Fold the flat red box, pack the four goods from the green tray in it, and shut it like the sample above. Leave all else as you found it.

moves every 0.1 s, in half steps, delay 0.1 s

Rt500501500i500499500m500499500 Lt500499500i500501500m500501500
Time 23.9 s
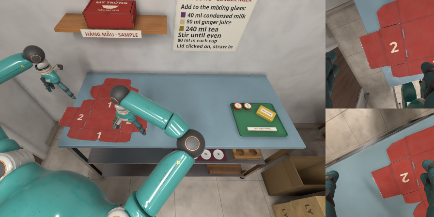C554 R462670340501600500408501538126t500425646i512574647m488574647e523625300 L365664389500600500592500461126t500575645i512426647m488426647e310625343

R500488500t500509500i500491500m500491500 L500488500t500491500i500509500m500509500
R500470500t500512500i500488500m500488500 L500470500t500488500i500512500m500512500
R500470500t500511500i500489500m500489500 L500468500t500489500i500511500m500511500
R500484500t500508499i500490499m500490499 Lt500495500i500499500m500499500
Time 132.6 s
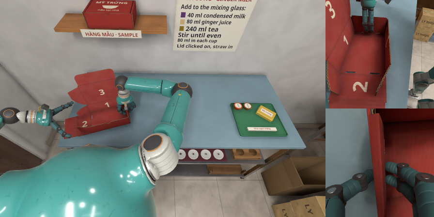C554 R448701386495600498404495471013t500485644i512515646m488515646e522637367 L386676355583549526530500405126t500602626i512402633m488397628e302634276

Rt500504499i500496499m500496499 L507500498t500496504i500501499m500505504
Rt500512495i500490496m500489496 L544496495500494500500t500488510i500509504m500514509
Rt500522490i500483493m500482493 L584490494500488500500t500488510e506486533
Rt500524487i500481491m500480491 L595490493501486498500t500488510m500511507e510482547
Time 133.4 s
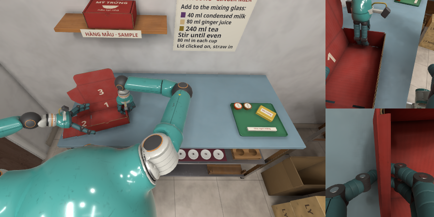C554 R448701386495600498404495471003t500490642i512511645m488511645e522637367 L411674354581547536541500409126t500583641i512414640m488415641e305630289

L559506500502496494500t500498501i500505503e521564532
L572508504503494490500t500495502m500505502e535612528
L589510510506494487500t500499500i500501501m500502501
L601510512509492486500t500498500i500501500m500503501
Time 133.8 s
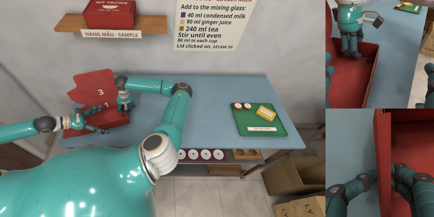C554 R448701386495600498404495471003t500490642i512511645m488511645e522637367 L427676355583541539543499410126t500579643i512420643m488421644e311643298

L601512512507492485500t500495502i500504501m500505502
L599518511507494483500t500502500i500501501m500499500
L597526511510494482500t500503499
L575532509511496480500i500499500
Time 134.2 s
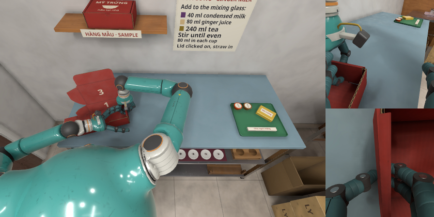C554 R448701386495600498404495471003t500490642i512511645m488511645e522637367 L450679358585528545547499412126t500578644i512421644m488423645e330673303

L546534508511498480500
L520526504508500488500
L506512500504500495500
hold
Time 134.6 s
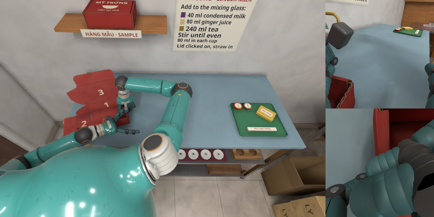C554 R448701386495600499404495471003t500490642i512511645m488511645e522637367 L459684359587515547548500412126t500580643i512421644m488421644e342687299

hold
R500500500501500498500 L498512499m500501500
R500502500502500494500 L498520499
R498500499502502492500 L498524499
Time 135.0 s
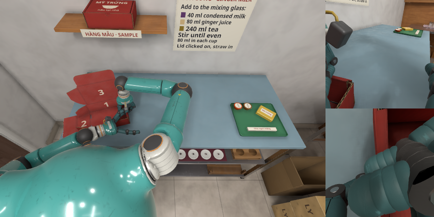C554 R448702386496600499404496471003t500490642i512511645m488511645e522637367 L459685359587515548548501412126t500580642i512421644m488422644e343687298

R498498499502502492500 L496526499m500499499
R500500500500500494500 L496532499496502501500
R500500500500500494500i500484493 L496538501m500498499
R501498498502500492500 L494542500
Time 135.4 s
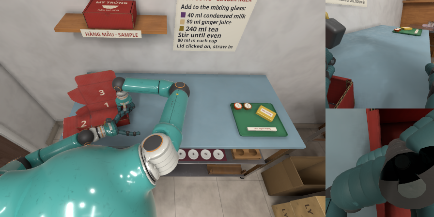C554 R448703386501600500404501472004t500490643i512510645m488510645e519637368 L459687359587513547547504412126t500580643i512421644m488420643e343687297

R501498498502502492500 L494546498
R501496498502502492500 L492544498m500502501
R501498498501500492500t500521489i500483492m500480490
Lm500504502
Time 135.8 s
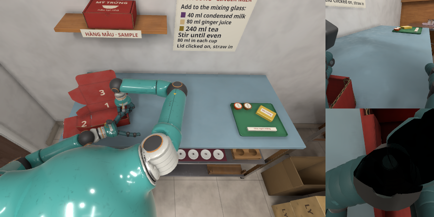C554 R448703386507600502404507473004t500490643i512510646m488511645e516637368 L459689359588512547546509412126t500580642i512421644m488418642e343688297

Lm500505502
Lm500506503
hold
L494538500m500506503
R501496498501500498500 L494544500m500507503
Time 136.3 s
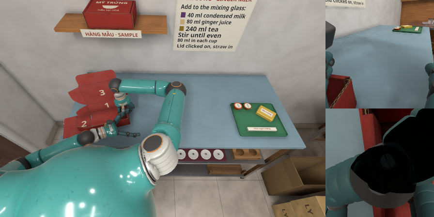C554 R448703386508600502404508473004t500490643i512510646m488511645e515637369 L459689359588512547546509412126t500580642i512421644m488418642e343688297

R501498498501500496500 L494550500m500507504
R501498498502500494500 L494550500m500508504
Lm500509504
R501498498499500496500
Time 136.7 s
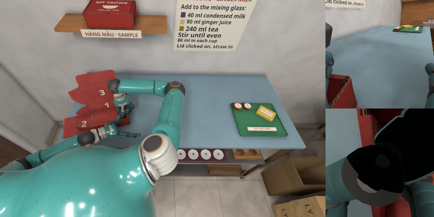C554 R448703386511599504404511473004t500490643i512511646m488511646e514637369 L459690359587511547546511412126t500580642i512421644m488418642e343688297

R501498498499500497500 Lm500510504
Lm500510504
Lm500510505
Rt500515492i500487494m500484492 L494544500m500511505
Rt500505498i500495499m500494498 L494532500
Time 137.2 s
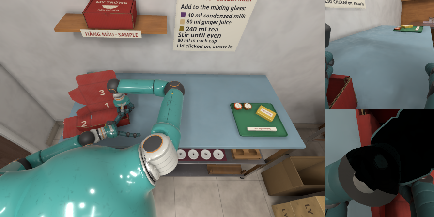C554 R448703386512599503405512473004t500490643i512511646m488511646e513637369 L459690359587511547546512412126t500580642i512421644m488419643e343688296

Rt500499500i500501500m500501500 L494518500m500512505e489490507
Rt500498500i500502500m500502500 L494504500e491488510
Rt500497500i500503500m500503500 L496492499
Rt500496500i500504500m500504500 L499482497
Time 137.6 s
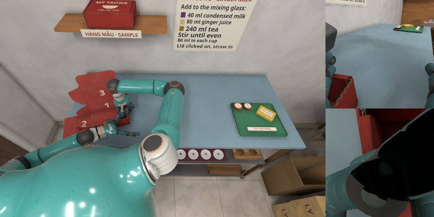C554 R448703385512599503405512473009t500487644i512513646m488513646e514637369 L459688359587514547547506412126t500580642i512421644m488423645e342687298

R502496501499500502500t500485501i500513500m500513500 L495470496488500498500
R502478501498500512500t500487501i500513500 L475452494487500508500m500501500
R502458501495500523500t500490501 L451448490485502520500m500493497
R502450501491500529500t500496501i500505500 L430458490487504521500m500491496
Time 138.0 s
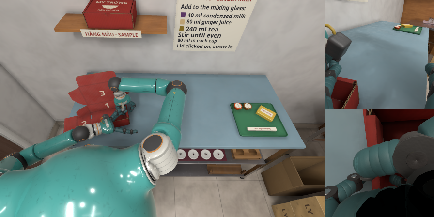C554 R448699386505600502404506473032t500475645i512524647m488524646e516636369 L455680358586522546547500412126t500580643i512421644m488430647e339683301

R502450501491500527500e547478486 L416476492491504516500
R500450500494500517500m500501501 L408486493493504515500
R498448499497500510500t500499500 L408490493494506513500e416376481
R496450499 L408494493494506513500e426366476
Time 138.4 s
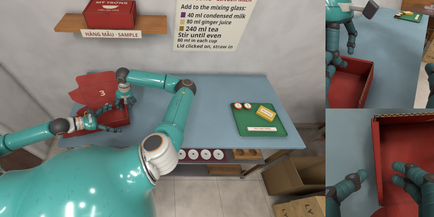C554 R447688385489599497404489473037t500472645i512527647m488527646e525631366 L436675356583536541544500410126t500580642i512421644m488422644e321661303

R498452499499500504500 L411492494494506513500
R501470498 L420490493494506511500
L430492496495502509500e474412464
R500502500 L441494500496502507500e479462460
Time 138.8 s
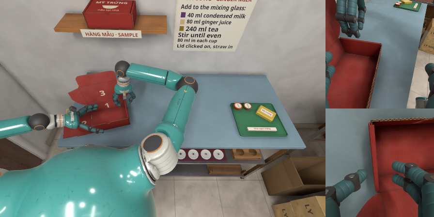C554 R447679385486599496405486473038t500472645i512527647m488527647e526627366 L417673354581545537541500409126t500580642i512421644m488421644e308632296

L467498498
hold
hold
L502500501
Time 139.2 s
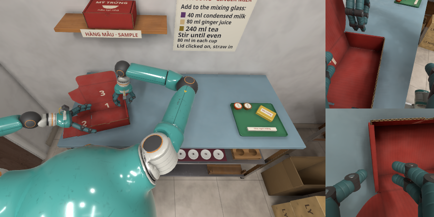C554 R447679385487599496405486473038t500472645i512527647m488527647e526627366 L411672354581547536541500409126t500580642i512421644m488421644e305627290

hold
hold
R500502500
hold
R500502500
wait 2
R476500488502500494500 L466506500499504502500t500504497i500496497m500495497e490520467
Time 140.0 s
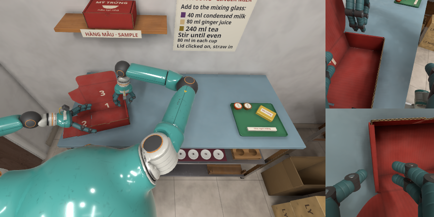C554 R447680385487599496405486473038t500472645i512527647m488527647e526628366 L411672354581547536541500409126t500580642i512421644m488421644e305627291

R455500477502500488500 L430508501499508502500t500512491i500487491m500487491e482530439
R442504473502500486500 L410510498499510502500t500520484i500478486m500478486
R440516472505502485500 L404510498499512502500t500518485i500480487m500480487
R449532475504502487500 L401512500500512500500t500512490
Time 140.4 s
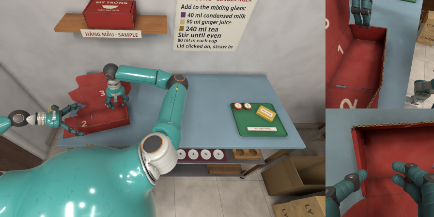C554 R438680381495600498404495473038t500472645i512527647m488527647e516627370 L395674354582549531535500406126t500594632i512406634m488406634e303631281

R467554485502500492500 L400518503500512500500
R483568493 L403530513500510500500
R492572498 L415548527501506496500e503532503
R496566499e495530496 L427564537502502494500e509548518
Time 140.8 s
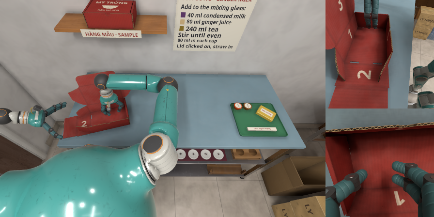C554 R431693377500600500404500473038t500472645i512527647m488527647e506632371 L374679355584549524528499404126t500602626i512399629m488398628e301634272

R498550499 L436570542502500492500e515560526
R498534499500500500500 L451558535502500494500
R500526500 L475532517
R500516500
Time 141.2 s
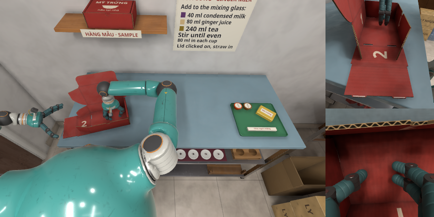C554 R431703377500600500404500473038t500472645i512527647m488527647e505638370 L361692362587544524527499404126t500602626i512399629m488397628e304645277

R501518498
R500516500
Rm500501500
hold
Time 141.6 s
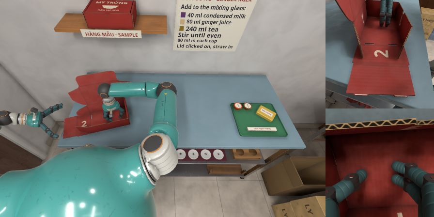C554 R431705377500600500404500473038t500471645i512526646m488526646e505640370 L361692362586544524527500404126t500602626i512399629m488397628e304646278

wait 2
Rt500501501i500501501 L499500502
hold
Rm500502501 L499500504
hold
Rm500501500
L499500502
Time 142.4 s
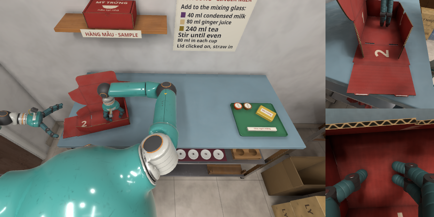C554 R431705377500600500404500473038t500472646i512527647m488527647e504640370 L361692363586545524527500404126t500602626i512399629m488397628e304646278

Rt500501500i500501500
hold
R502516501
R502520501
R502522501i500501501
hold
Ri500502501
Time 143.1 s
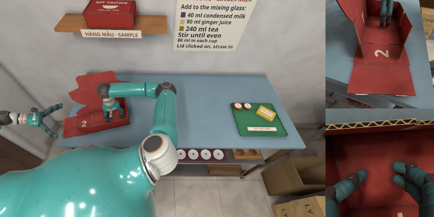C554 R431705377500600500404500473038t500472645i512527646m488527646e504640370 L361692363586545524527500404126t500602626i512399629m488397628e304646278

Rm500500501
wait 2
R502524501i500502502 L522514505
L544528506500498500500
Rt500502501 L554534507
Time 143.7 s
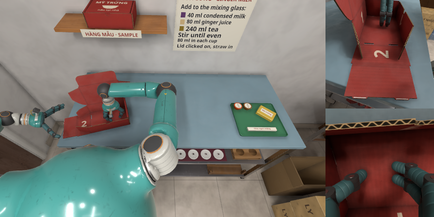C554 R431705377500600500404500473038t500471645i512526646m488527646e504640370 L364695363586545524527500404126t500602626i512399629m488397628e305647278

Ri500503502 L552532508
L553530513
L551526517
Ri500504501 L540520513e511512518
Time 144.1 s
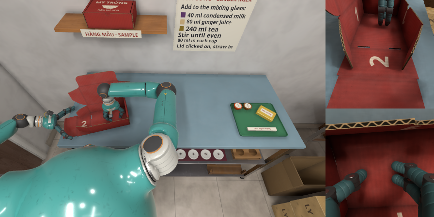C554 R431705377500600500404500473038t500471646i512526647m488526647e504640370 L376701365586544525528500404126t500602626i512399629m488397628e307653282

L526514511e508506513
L515508507e504504508
Rt500503500 Le500502500
Rm500501500
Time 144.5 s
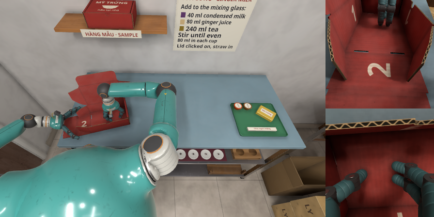C554 R431705377500600500404500473038t500472646i512526646m488527647e504640370 L382704366586544525528500404126t500602626i512399629m488397628e310656285

hold
Lt500496504i500505503m500505503
Ri500504502m500501501 L497500501t500488510i500513508m500514508
L497498503t500488510i500513508m500513508
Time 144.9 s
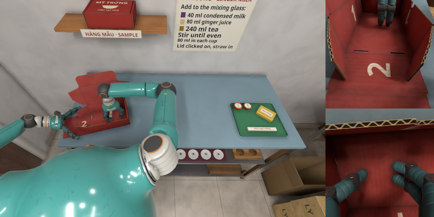C554 R431705377500600500404500473038t500472646i512527646m488527646e504640370 L382704366586544525528500404126t500600627i512401631m488400630e310656285

L497498503t500488510i500512508m500513508
L497498503t500489508i500511507m500512508
L497498501t500489508i500512508m500511508
L497498501t500487507i500512507m500510507
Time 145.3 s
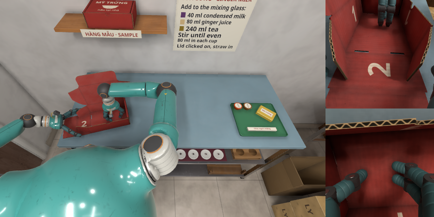C554 R431705377500600500404500473038t500472646i512527647m488527647e504640370 L381703366586545525528500404126t500586639i512416640m488416640e309655285

Lt500488505i500511505m500511505
Ri500505501 L497500501t500490503i500512503m500513503
L499500502i500510501m500512502
L503500505m500506500
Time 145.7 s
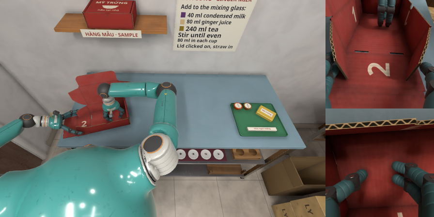C554 R431705377500600500404500473038t500472646i512527647m488527647e504640370 L381703366586545525528500404125t500572645i512430647m488430646e309655284

Lt500497500i500504500m500504500
Ri500505502 L503502503i500501500
L503504503t500497500
L503502503t500499500i500502500m500501500
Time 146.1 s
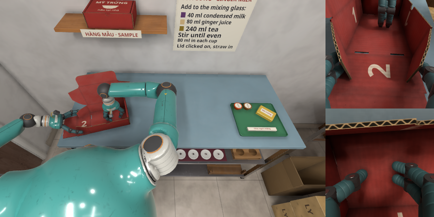C554 R431705377500600500404500473038t500472646i512527646m488527647e504640370 L381703367586544525528500404116t500568646i512434646m488435646e309655285

L501502503t500497501i500505501m500504501
Lt500492503i500509502m500508502
Lt500498499i500501500m500499500
Lt500500499i500499500
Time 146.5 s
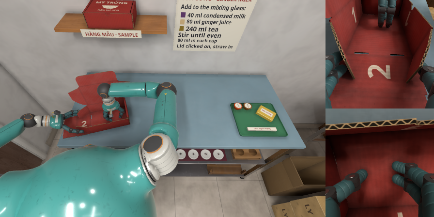C554 R431705377500600500404500473038t500472646i512527647m488527647e504640370 L382703367586544525528500404108t500564647i512438647m488440648e309655285

Lt500503498
Li500498500
hold
Ri500506502 L499504502
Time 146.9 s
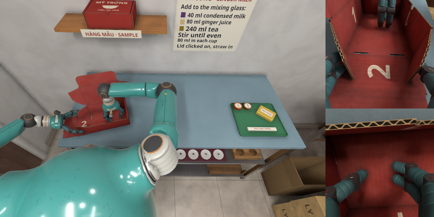C554 R431705377500600500404500473038t500472646i512527647m488527647e504640370 L382703367586544525528500404113t500566645i512435647m488436647e309655285

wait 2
Li500501500
hold
L501500503t500490500i500508500m500508500
Rm500501500 L505500504t500487500i500501500m500512500
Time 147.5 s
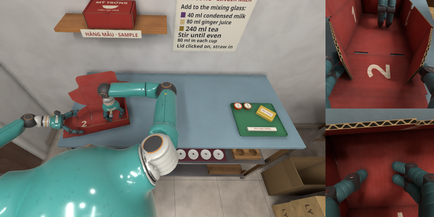C554 R431705377500600500404500473038t500472646i512527647m488527647e504640370 L382703367586544525528500404114t500566645i512434646m488436647e309655285

L509502505m500512500
L511502506t500505500m500512500
L511502506t500503501i500505501m500503500
L509502505t500500501i500507501
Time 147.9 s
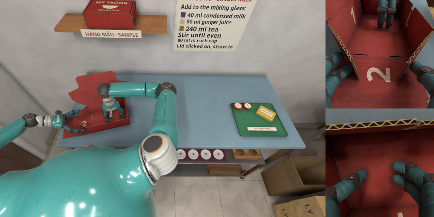C554 R431705377500600500404500473038t500472646i512527647m488527646e504640370 L384703367586544525528500404100t500559646i512435646m488448647e310656286

L517500507499500502500t500493501i500508501m500500501
L530500510498500508500i500507500m500501500
L538500512497500510500t500494500i500505500m500504500
L542500514498500508500t500497500i500505501m500504500e509486532
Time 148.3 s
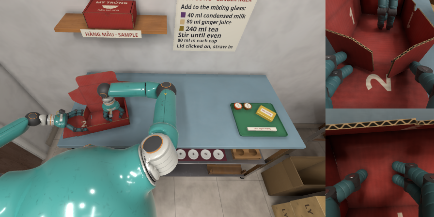C554 R431705377500600500404500473038t500472646i512527646m488527646e504640370 L388703368584548525528500404092t500555646i512442647m488449647e310655288

Ri500507502 L546502513t500496500i500506501m500505500e511492531
L546502515t500494500i500507501m500506500
L532502510t500494500i500506500m500506500
Rt500502500m500500501 L515502507t500493500i500506500m500507500
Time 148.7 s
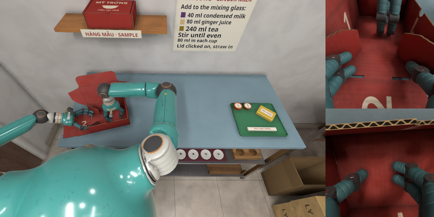C554 R431705377500600500404500473038t500472645i512527646m488527646e504640370 L396703371583550524528500404080t500549646i512450648m488455647e312653294

Lt500493499i500506499m500508499
Lt500492499i500507499m500508499
Lt500491499i500508499m500509499
Lt500488498i500511499m500509499
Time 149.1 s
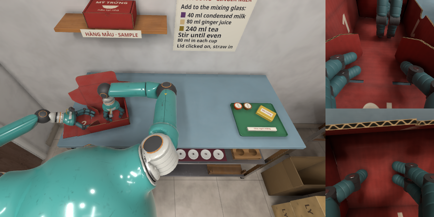C554 R431705377500600500404500473038t500472645i512527647m488527647e505640370 L397703371583550524528500404062t500540645i512458647m488463646e313654295

Lt500487498i500512499
Lt500489498i500510499m500505499
Lt500497500i500504500m500500501
L501502503t500503501i500499501m500497501
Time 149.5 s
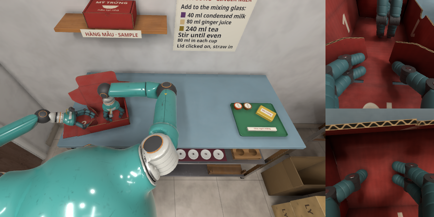C554 R431705377500600500404500473038t500472645i512527647m488527647e505640370 L397703371583550524528500404039t500527643i512470645m488471645e313654295

L505502504t500509502i500493501m500493501
L510502503t500517502i500486501m500487501
L513502504t500520502i500482501m500483501
L513502504t500518500i500484500m500486500
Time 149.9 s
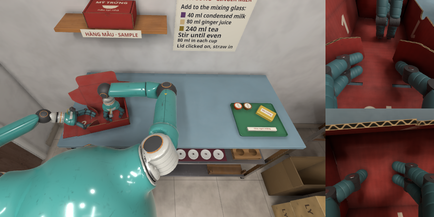C554 R431705377500600500404500473038t500472645i512527647m488527647e505640370 L399703371583550524528500404056t500537645i512464647m488462647e313654296

L513500504t500515500i500486500
L511500506t500511499i500490499
L507500504t500508499i500492499
hold
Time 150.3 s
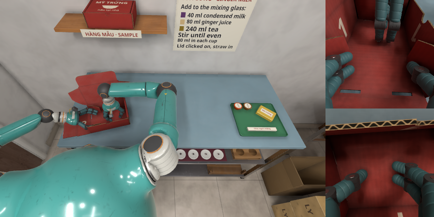C554 R431705377500600500404500473038t500472645i512527647m488527647e505640370 L401703372583550525528500404085t500553645i512449647m488451646e314654297

hold
Lt500501500i500498499
Ri500507502 Lt500499500i500499499
L493500502t500494501i500503500m500505500
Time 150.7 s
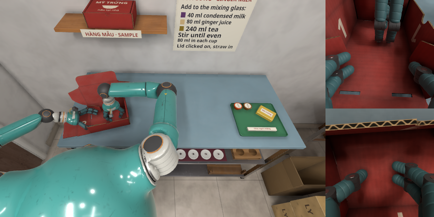C554 R431705377500600500404500473038t500472645i512527647m488527647e505640370 L402703372583550524528500404088t500555645i512447646m488451646e314654298

L460488493t500486501i500513501m500512500
L423474484i500514501m500512501
L407466481501502503500i500513500m500512500
L411468482506508506500t500495500i500510500m500505500e470460457
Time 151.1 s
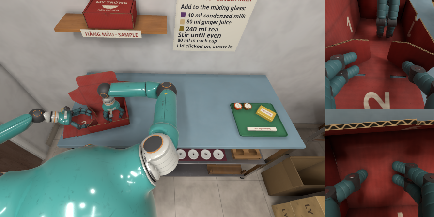C554 R431705377500600500404500473038t500472645i512527647m488527647e505640370 L390699369583550525528500404065t500543646i512459647m488461647e311652292

Ri500508502 L423474486518518514500t500496500i500505500m500505500
L434482491531528522500t500496500i500504500
Rm500499500 L447488494535534528500t500495500m500502500
L455492496537534529500t500499500i500501500
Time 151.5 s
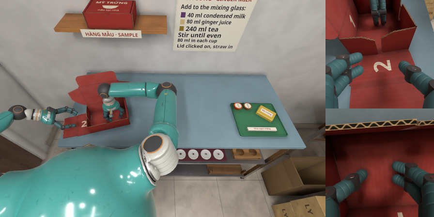C554 R431705377500600500404500473038t500472645i512527647m488527647e505640370 L374693365579557521511519403055t500538646i512466647m488467647e306644285

L458492499539534527500t500493499i500506499m500505499
L460496500538536527500t500498500i500501500m500501500
L466496502536538526500t500494499i500504500m500504500
L472498503536538526500t500501500i500498500m500498500e497484501
